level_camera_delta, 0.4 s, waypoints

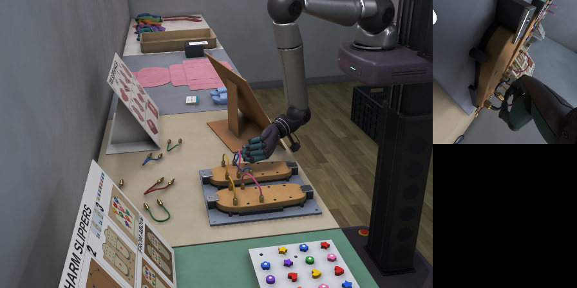R 46 616 1253, -96 26 1, 3 13 -99, 0, tips 17 38 106, 19 52 108, 7 45 63, -10 43 56, -22 42 51. Base. Camera 689, -2 42 91, 100 4 0

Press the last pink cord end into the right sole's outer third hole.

R501499502504499504501t503517489i504483488m500500500r500500500l501499501 B500500500
